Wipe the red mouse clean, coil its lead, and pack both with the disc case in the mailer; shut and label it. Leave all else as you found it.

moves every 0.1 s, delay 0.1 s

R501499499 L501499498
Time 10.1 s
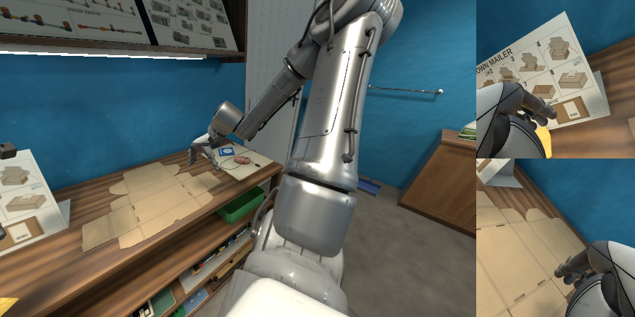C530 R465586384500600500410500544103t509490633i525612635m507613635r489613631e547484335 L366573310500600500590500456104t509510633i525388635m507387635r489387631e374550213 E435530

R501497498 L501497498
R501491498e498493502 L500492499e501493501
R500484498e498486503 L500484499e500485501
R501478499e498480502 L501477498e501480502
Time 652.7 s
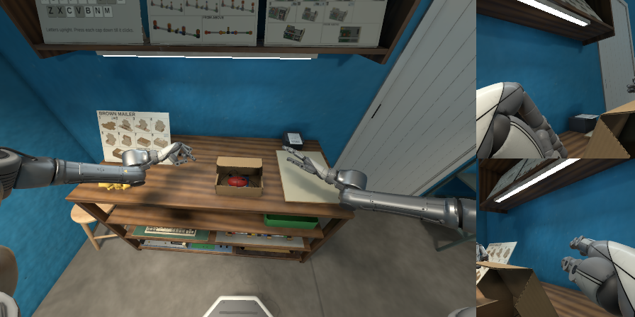C544 R553631363421560510471449581039t530604601i529655604m504665610r481656605e643574274 L448628385574567506455556430000t522453587i519449634m507453581r489457572e367560302 E501543

R488502479502505490500 L508498505502493513500
R492501481503505490500 L509498504502494512500
R493501482503506490500 L511499503502495512500
R491502481503508490500 L511499503502494513500
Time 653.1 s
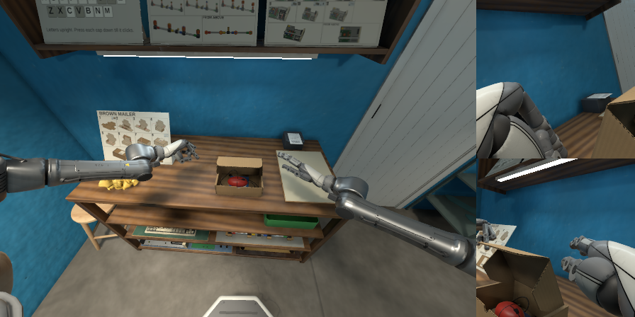C544 R548632355432571517470452582039t530604601i529655604m504665610r481656605e641598254 L451628388559579515452549427000t522453587i519449634m507453581r489457572e364563298 E501543

R489503479503508489500 L508498505502492515500
R487503476503508487500 L506498507503490516500
R485503475503508487500 L510498508504490516500
R485504475502509487500 L513499508504491516500
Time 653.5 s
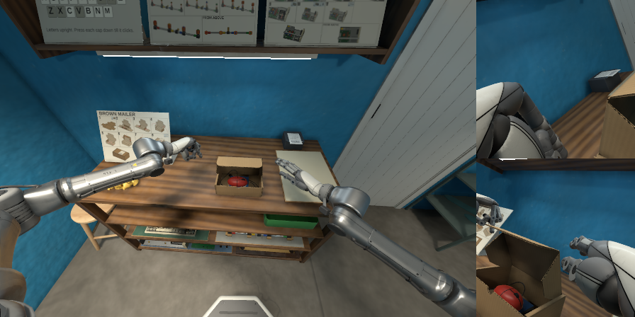C543 R545634346448581527471454584039t530604601i529655604m504665610r481656605e629619241 L454628391539589522450541423000t522453587i519449634m507453581r489457572e367586292 E501543

R485504475502509487500 L513499508503494515500
R484504475503508486500 L512499508502503510500
R483504476503508486500 L511500509501513504500
R481504478503507486500 L510500509501518501500
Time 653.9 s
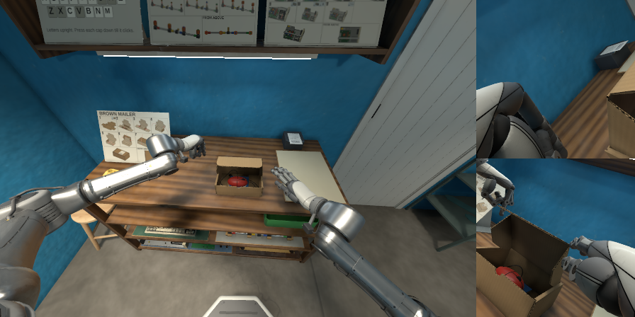C543 R540636336469588536474456586039t530604601i529655604m504665610r481656605e614633232 L458628395520594528447534422000t522453587i519449634m507453581r489457572e373591298 E501543

R479503482502507487500e465521499 L509499509501519500500
R478502487501505491500e470516504 L508498508500518499500
R478502492e477512506 L506498509500517499500e512452527
R476502496 L506498510500517500500e517470524
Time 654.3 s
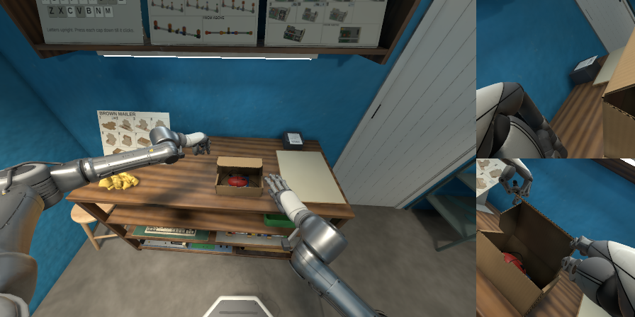C543 R534638329488591541477458588039t530604601i529655604m504665610r481656605e599642229 L463629398526594522428534439000t522453587i519449634m507453581r489457572e375575307 E501543

R474502499 L509497510500518501500e522498519
R473501501 L511497508499519500500e526517517
R472501502 L510499507499520500500e530521517
R472501502 L513500506500519500500e534517519
